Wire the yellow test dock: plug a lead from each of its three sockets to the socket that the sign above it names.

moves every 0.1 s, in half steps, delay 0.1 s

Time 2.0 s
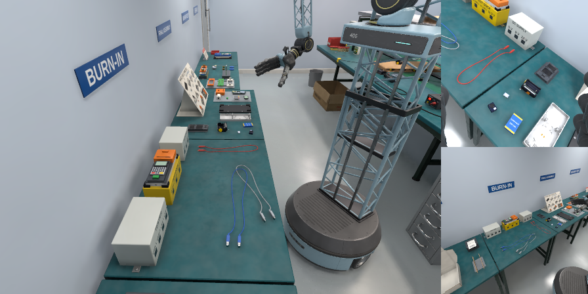C534 R567612594427552457440479577153t500408676i530590678m500590678r470590678e604461623

hold
Ri500503499r500503499
Ri500513494r500513494
Ri500520490r500520490
Ri500528482r500528482
Ri500522485r500522485
Ri500515489r500515489
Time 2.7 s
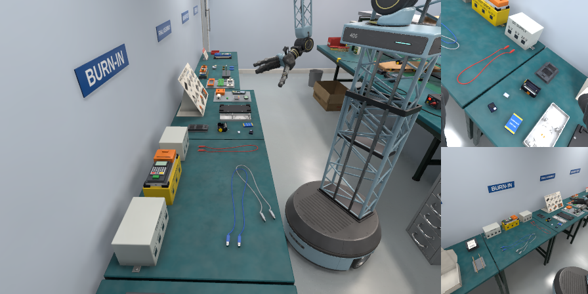C534 R567612594427552457440479577153t500407676i530613666m500590678r470613666e604461623

Ri500508494r500508494
hold
hold
R500498500t500504500m500497500
R500496500t500507500m500493500
R500494500t500510500m500490500
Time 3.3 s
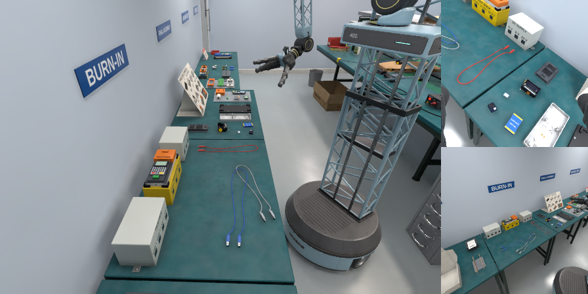C534 R567612594427552457440479577153t500409676i530623658m500588678r470623658e604461623

Rt500511500m500489500
Rt500510499m500490499
Rt500508499m500490499
Rt500506499m500490499
Rt500506500m500489500
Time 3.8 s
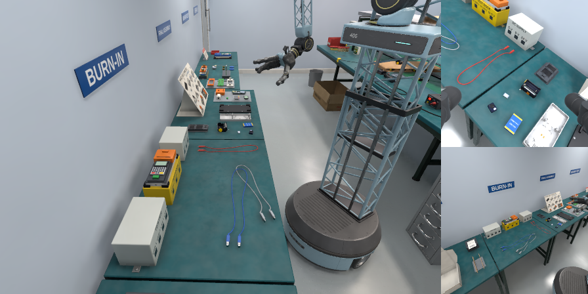C534 R567611594427552457440479577125t500424676i530623658m500571678r470623658e604460622

Rt500507500m500489500
Rt500508500m500488500 B501500503
Rt500508500m500488500 B503500510
Rt500509500m500488500 B506500519
R498500496t500509500m500488498 B508500529
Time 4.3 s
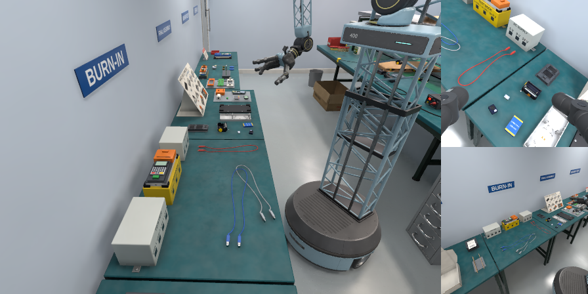C534 R565611592427552455438479576099t500433676i530623658m500555678r470623658e603460621

Rt500509500m500488492 B511500538
Rt500509500m500488487 B514501547
Rt500509500m500489485 B516501555
Rt500509500m500490490 B518501562
R500500498t500510497m500490495 B520501567
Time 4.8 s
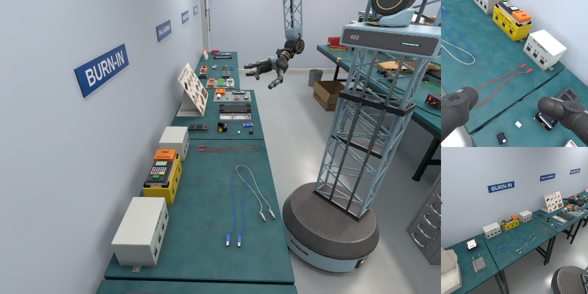C534 R553611568435552445427479565067t500445676i530623658m500535663r470623658e587460606

R500500498t500511491m500490498 B522501573
Rt500512487m500490499 B523502577
Rt500511484m500490499 B524502580
Rt500510489m500495500 B524502581
Rt500509494m500495500 B524502581
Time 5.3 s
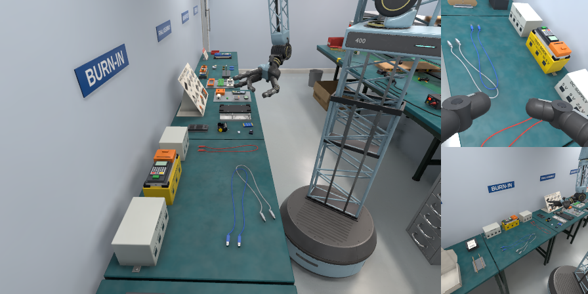C534 R540611525452552429413479544035t500463662i530623658m500521660r470623658e564460571

Rt500507498m500497500 B524502581
Rt500506500 B524502580
Rt500505501 B523502577
Rt500507500 B522502573
Rt500506500 B520502567
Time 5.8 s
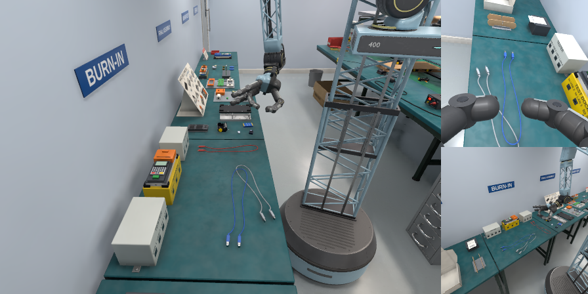C534 R540611478474552419404479518022t500472658i530623658m500518660r470623658e550460529

Rt500505500 B518501562
Rt500505500 B516501555
Rt500500499m500499500 B515501548
Rt500503498i500499500m500493497r500499500 B512501540
R500500502t500501500i500501499m500499500r500501499 B509501531
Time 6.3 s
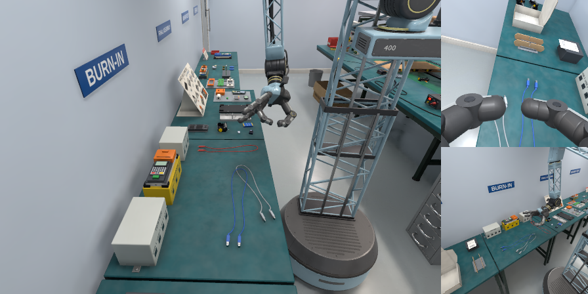C534 R549611445491552415402479498016t500478658i530623658m500517660r470623658e548460495

Rt500502500m500498499 B506501522
Rt500502501i500506495m500504502r500506495 B504501512
R500498502i500504496m500503501r500504496 B501501502
B501501493
B501500484
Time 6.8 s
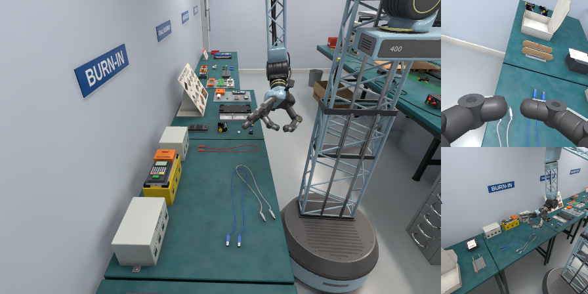C534 R551611438495552415402479493013t500480658i530624657m500517660r470624657e548460485

B502500474
R500500500 B503500464
R500500502 B505500456
B505500448
R500500500 B506500440
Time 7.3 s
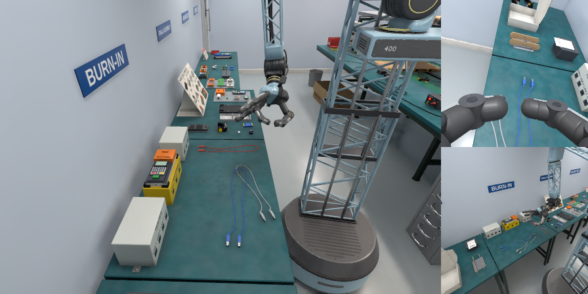C534 R544611450485552416402479504014t500481658i530625656m500517660r470625656e547460495

R500500502 B506500434
B507500429
B507500425
R500500500 B508500421
B508500418
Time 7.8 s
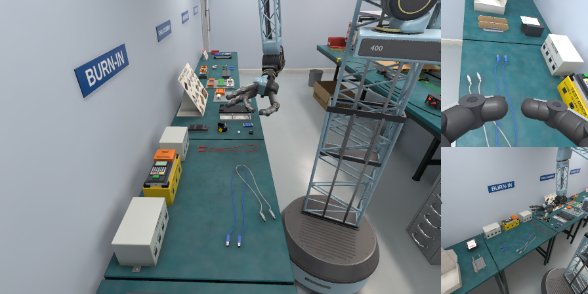C534 R533611477466552422406479528014t500481658i530625656m500517660r470625656e547460519

R500500502 B509500416
B509500415
B508500416
B508500418
B508500421
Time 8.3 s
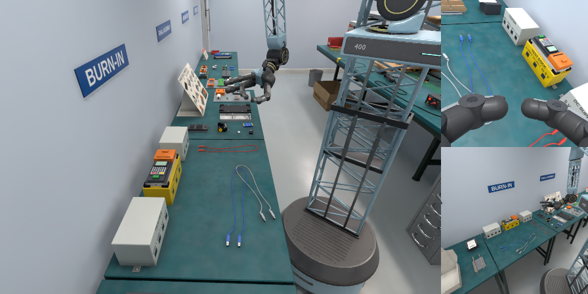C534 R530611512445552435418479553014t500481658i530625656m500517660r470625656e555460548

B508500424
B507500429
B507500436
R500500498 B506500443
B505500450
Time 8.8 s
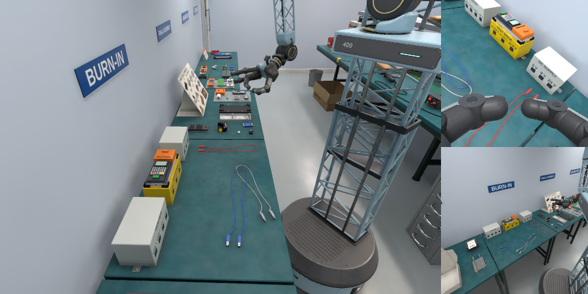C534 R534611541430552451434479572014t500481658i530625656m500517660r470625656e568460571

B504500458
B504500467
R500498498 B503500477
B502501486
R498500496
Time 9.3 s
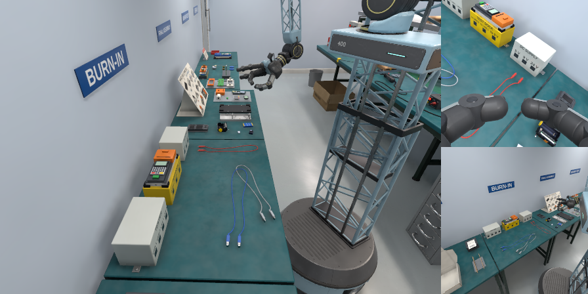C534 R539611554425552460443479580014t500481658i530625656m500517660r470625656e578460581

hold
hold
hold
hold
hold
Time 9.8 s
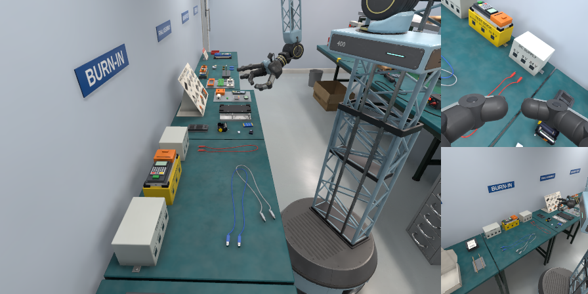C534 R539611555425552460443479580014t500481658i530625656m500517660r470625656e578460582

B500500500
R500500498
R499498494498498500500
R497498488498496500500
R496498481498494500500
R497496473496494500500
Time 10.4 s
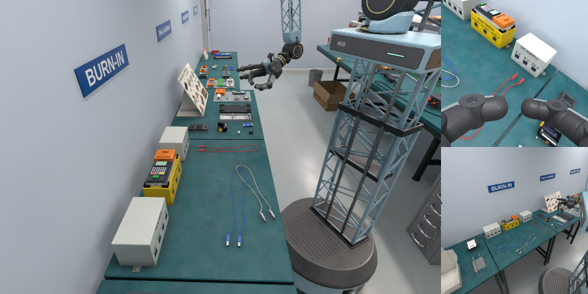C534 R539611553425552458442480579014t500481658i530625656m500517660r470625656e578460581

R495494469494492499500e498498498
R494494463492490499500e498498498
R495494459492488499500e496498498
R495492453492486499500e491498493
R496490447492484497500e491496491
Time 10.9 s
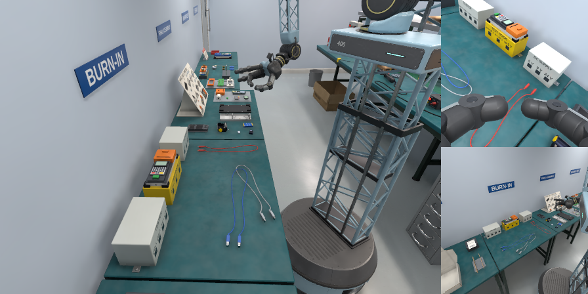C534 R538610544430550450436485575014t500481658i530625656m500517660r470625656e576460580

R499490441490482497500e489498491
R499490437490480497500e489498491
R500488434488478497500e487498488
R502486430488478497500e487498488
R506486428488476497500e485496488
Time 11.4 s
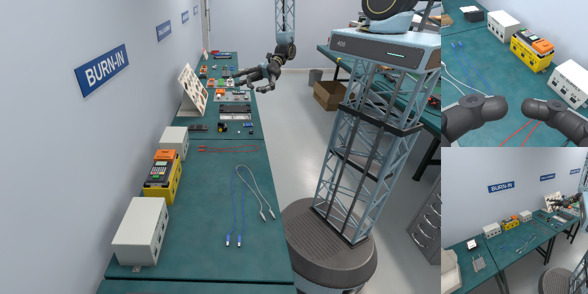C534 R538607528441547434424493564014t500481658i530625656m500517660r470625656e574459578

R510484427491474495500e485496486
R513484425491472495500e484494484
R517482421491470495500e484496484
R521484422491468495500e482498484
R525482424491466495500e482496482
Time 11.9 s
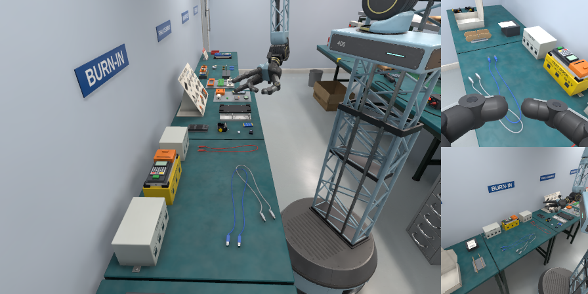C534 R542603508460543419411501545014t500481658i530625656m500517660r470625656e570458574

R529482425493466493500e480496480
R533482427495464493500e480494478
R534482429496464496500e480494478
R538486434496462496500e478496477
R540486436498462496500e480494478
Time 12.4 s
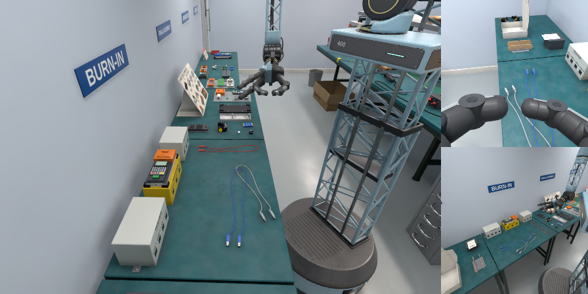C534 R550598490488540409401507516014t500481658i530625656m500517660r470625656e566457569

R541486442500460496500e481494476
R542488447502460498500e481492474
R544490453504460498500e479492471
R543494457506458501500e479492473
R541494462508458503500e479492469
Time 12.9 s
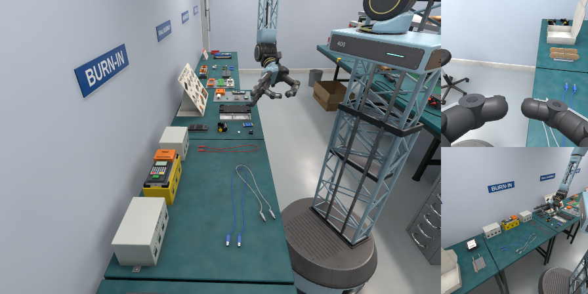C534 R562595476520541411402509482014t500481658i530625656m500517660r470625656e561455564

R536498466508458503500e479492471
R534500470509460505500e481492470
R529502473511460507500e481492470
R527502479511460511500e483488470
R522504482511462511500e482488468
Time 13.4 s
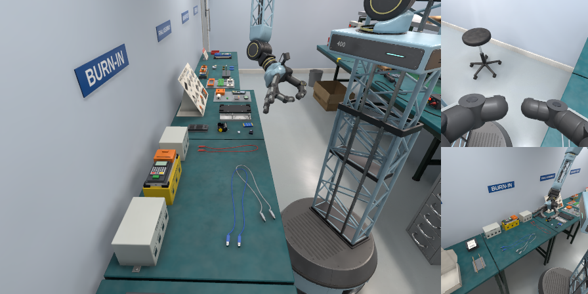C534 R571596469548550427414507449014t500481658i530625656m500517660r470625656e556453556

R517504488513464512500e486486468
R512500497515464512500e490482469
R513496508517466510500e495476469
R516492522519470506500e501470470
R516488536524472505500e507466471
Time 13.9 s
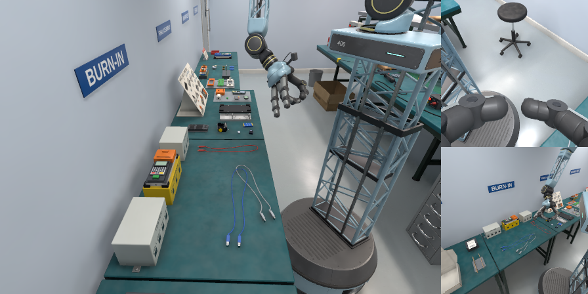C534 R576596469561562451433508426014t500481658i530625656m500517660r470625656e553449549

R514484550528472503500e511460471
R511482560530474501500e513460471
R507482563534474502500e511462471
R501482563534474506500e511466471
R495486558535474508500e506472468
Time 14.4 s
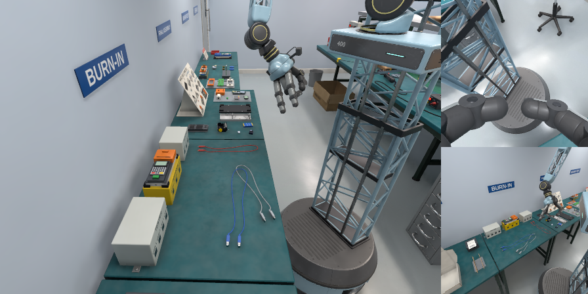C534 R579592483567572483451526417014t500481658i530625656m500517660r470625656e556440542

R490492549533474508500e494486467
R486498537533472508500e482500466
R483502524531470508500e470512466
R479508512529468509500e462522465
R473512503527468513500e458528463
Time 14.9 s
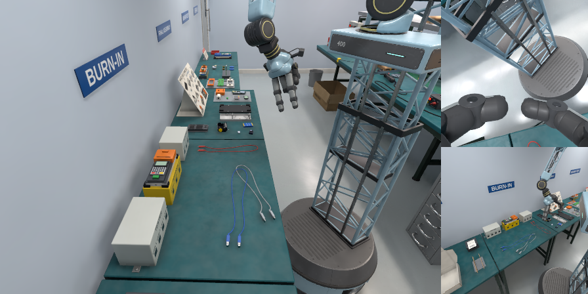C534 R575592494561577519468546417014t500481658i530625656m500517660r470625656e554437536

R466514494524468517500e458532463
R459514489522470521500e460532463
R454514483519472524500e460532461
R450514476517474526500e462532461
R447514470515474528500e464532460
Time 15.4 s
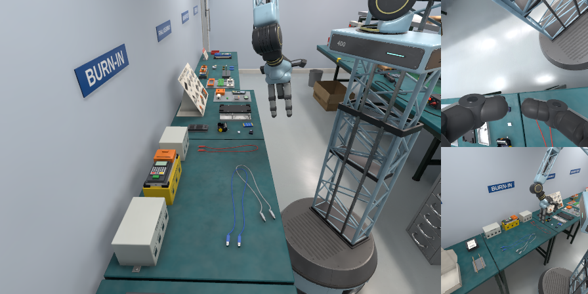C534 R564595492538579547480557421014t500481658i530625656m500517660r470625656e544445527

R444512463510476531500e468530460
R445510455508478533500e468530460
R445508449504480535500e472526461
R446506443502480534500e472530461
R449504440500482534500e474528463
